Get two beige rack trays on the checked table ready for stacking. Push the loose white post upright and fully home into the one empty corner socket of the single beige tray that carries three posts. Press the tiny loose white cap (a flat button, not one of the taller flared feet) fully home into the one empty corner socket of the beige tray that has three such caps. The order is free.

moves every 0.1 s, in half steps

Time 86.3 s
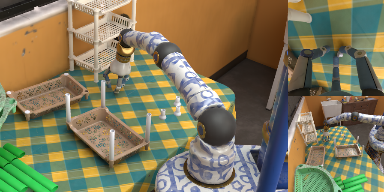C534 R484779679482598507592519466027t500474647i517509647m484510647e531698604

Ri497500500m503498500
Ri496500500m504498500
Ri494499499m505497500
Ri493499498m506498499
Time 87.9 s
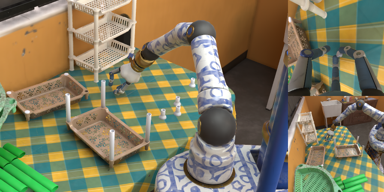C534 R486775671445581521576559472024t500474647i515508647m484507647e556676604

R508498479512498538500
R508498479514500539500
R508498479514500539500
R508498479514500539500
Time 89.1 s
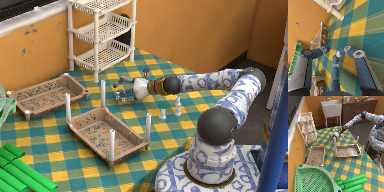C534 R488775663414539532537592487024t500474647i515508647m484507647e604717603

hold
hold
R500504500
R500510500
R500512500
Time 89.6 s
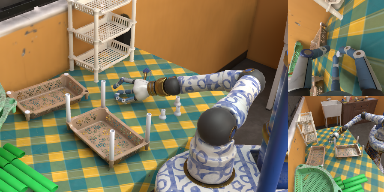C534 R488777663414539532537592486024t500474647i515508647m484507647e604718603

R500510500
R500510500
R498510499
R498506499
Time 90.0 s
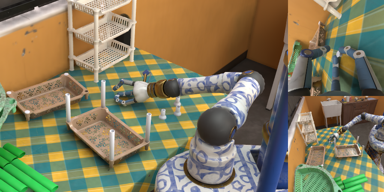C534 R488779663414539532537592486024t500474647i515508647m484507647e604720603

R500504500
hold
R500502500
hold
hold
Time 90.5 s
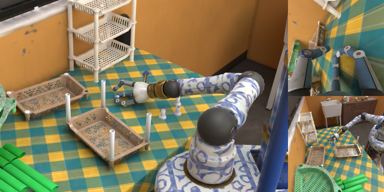C534 R488779663414539532537592486024t500474647i515508647m484507647e604720602

R500500500
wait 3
R500502500
hold
R500502500
hold
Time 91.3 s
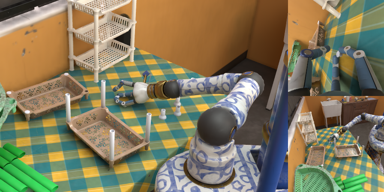C534 R488780663414539532537592486024t500474647i515508647m484507646e604721602

hold
Ri504503500m494504500
Ri507504500m491505499
Ri510505500
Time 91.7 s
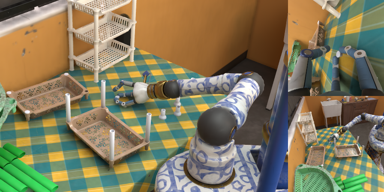C534 R488780663414539532537592487028t500474647i517509646m481509646e604721602

Ri510506500m491506499
Ri507506501m493505501
Ri501505502m497505503
hold
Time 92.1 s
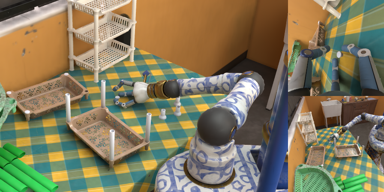C534 R488779663414539532537592487038t500474647i524512646m475511645e604721603

hold
hold
hold
R498482499493500492500i497499500m503499500
R496464498485502481500i500500499m500500499
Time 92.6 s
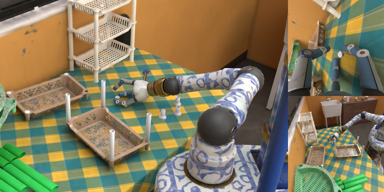C534 R488777663416544531541590483038t500474647i523513648m475513648e603716603

R494466495475506469500i501500500m501499500
R494482495469508460500i501501499m502500499
R494490499465510453500i500501500
R495490502466514452500i499500499e308354472
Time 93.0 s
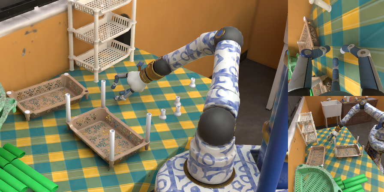C534 R488774662434571523562569463037t500474647i524513647m476512647e579681605

R496484504470516449500m502501500e306396458
R496484504472516450500
R494484504472516448500i499500500
R494488504472516448500
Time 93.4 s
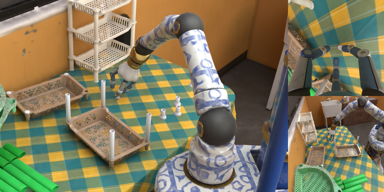C534 R488771663461591513574540446036t500474647i523513647m478513647e544667596

R494492504476518450500
R496498503480516452500
R497508501484512461500
R497518501490510470500
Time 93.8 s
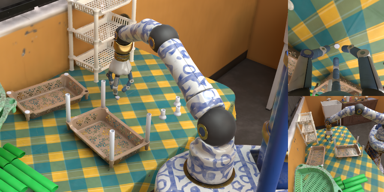C534 R487770663492600502575507434036t500474647i522513647m478513647e525677594

R500516500495506484500
hold
hold
R500500500
R500502500
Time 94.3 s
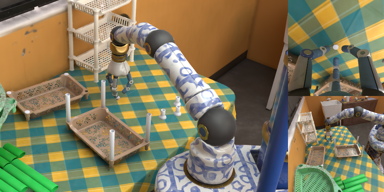C534 R487772663500600500573500432036t500474647i522513647m478513647e522682595

R501516503
R500530504
R500534504
R500526500
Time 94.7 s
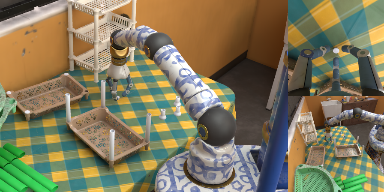C534 R487777664500600500573500432036t500474647i522513647m478513647e522686596

R501514498
R500504500
hold
hold
Rt500503500i497499500m503498500
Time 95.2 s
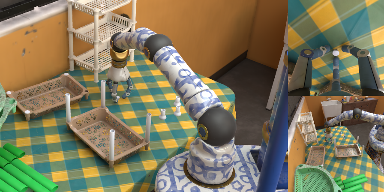C534 R487779664500600500573500432035t500474647i522513647m478513647e522687596

Rt500505500i495497500m504497500
Rt500505500m504497500
Rt500505500i495497500m505497500
Rt500505500i495497500m505497500
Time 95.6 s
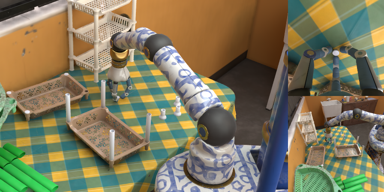C534 R487779664500600500573500432023t500480647i517510647m483510647e522687596

Rt500505500i495497500m505497500
Rt500505500i495497500m505497500
Rt500505500i495497500m505497500
Rt500502499i497498498m503498498
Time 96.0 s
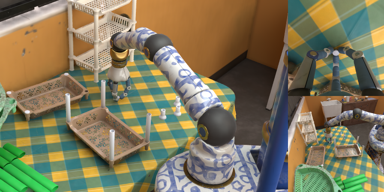C534 R487779664500600500573500432016t500484647i513508648m486508648e522687596

Rt500505497i493496495m507496495
Rt500508495i489494493m511494493
Rt500509496i489494494m511494494
hold
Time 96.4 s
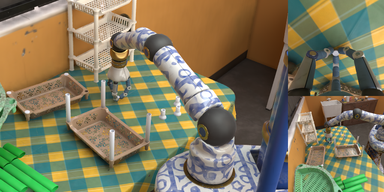C534 R487779664500600500573500432014t500485646i512507646m487507646e522687596

Rt500508496
hold
hold
R490476497
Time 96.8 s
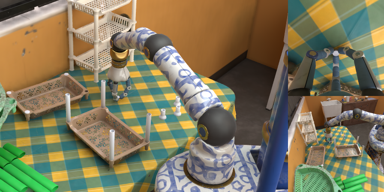C534 R487779663500600500573500432014t500485646i512507646m487507646e522687596

R478452491502500501500
R455440482505500503500
R437438475504500504500
R426442474504500504500
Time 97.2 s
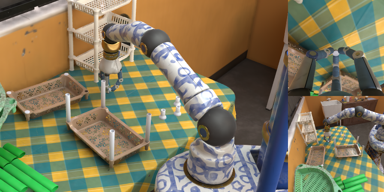C534 R477766659497600503573504432014t500485646i512507646m487507646e519680591

R421448474506500505500
R420464477506500505500
R425480485
R441500497502500501500
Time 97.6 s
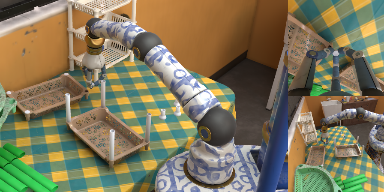C534 R460759655494600506573508432014t500485646i512507646m487507646e513681587

R457510505502500501500
R477510506501500503500
hold
R500500500
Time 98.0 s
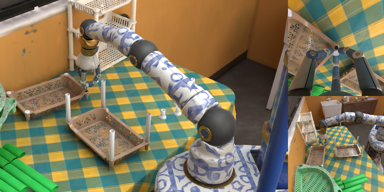C534 R456761656494600507573509432014t500485646i512507646m487507646e510689588

hold
R500502500
R501514503
R502526505
